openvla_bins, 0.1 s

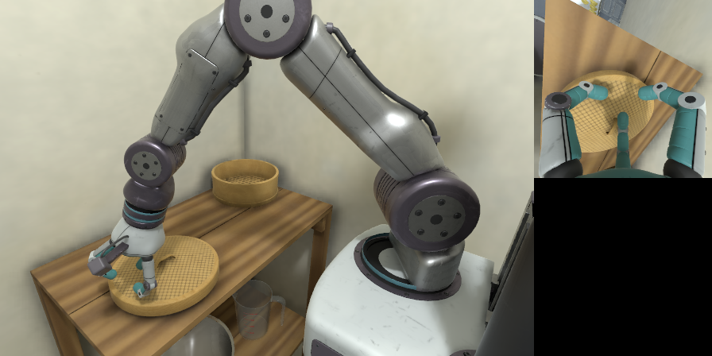R -226 165 514, -34 85 41, -67 -52 52, 41, tips 0 -27 111, 23 14 111, -23 14 111. Camera 429, 2 -91 -41

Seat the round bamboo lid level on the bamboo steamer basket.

129 127 130 128 129 128 87 128 128 128 128 128 128 128 128 128
